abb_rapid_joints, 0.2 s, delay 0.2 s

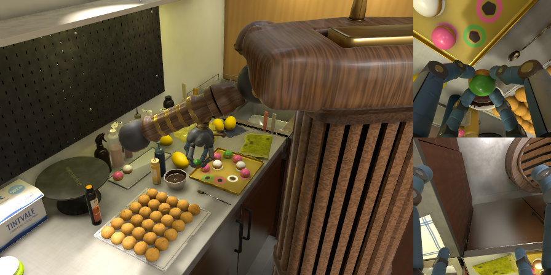R joints 88 68 -103 138 66 -98 -37, 426 -359 229, 0 0 -100, 4 100 0, 195, tips 0 -110 179, 109 0 179, 0 109 179, -109 0 179. L joints 83 65 -113 124 53 -94 95, 461 392 115, -5 13 -99, -67 -74 -7, 41, tips 0 30 178, 31 1 178, 0 -31 178, -30 0 178. Torso joints 520. Base. Camera -861 521 1035, 85 -11 -51, -13 -99 0
T_ROB_R: MoveAbsJ [88.5,68.5,-103.0,137.9,66.2,-97.5,-37.2], vmax, fine, tool0;
T_ROB_R: g_MoveTo 195.4;
T_ROB_R: Set_thumb [0.0,-109.6,178.9];
T_ROB_R: Set_index [109.4,0.0,179.0];
T_ROB_R: Set_middle [0.0,109.4,179.0];
T_ROB_R: Set_ring [-109.4,0.0,179.0];
T_ROB_L: MoveAbsJ [82.8,64.9,-113.0,123.6,53.5,-94.2,95.4], vmax, fine, tool0;
T_ROB_L: g_MoveTo 41.3;
T_ROB_L: Set_thumb [0.0,30.4,178.1];
T_ROB_L: Set_index [30.5,0.6,178.3];
T_ROB_L: Set_middle [0.1,-30.6,177.9];
T_ROB_L: Set_ring [-30.1,0.2,177.8];
Set_torso [520.2];
Set_base [0.0,0.0,0.0];

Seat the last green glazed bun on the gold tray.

T_ROB_R: MoveAbsJ [88.6,68.5,-102.9,138.1,66.3,-97.5,-37.1], vmax, fine, tool0;
T_ROB_L: MoveAbsJ [77.4,59.0,-116.8,117.1,46.7,-90.8,94.7], vmax, fine, tool0;
T_ROB_L: g_MoveTo 26.8;
T_ROB_L: Set_thumb [0.0,27.9,177.1];
T_ROB_L: Set_index [26.1,0.3,176.6];
T_ROB_L: Set_middle [0.0,-27.6,176.6];
T_ROB_L: Set_ring [-28.5,-0.1,176.7];
Set_torso [519.2];
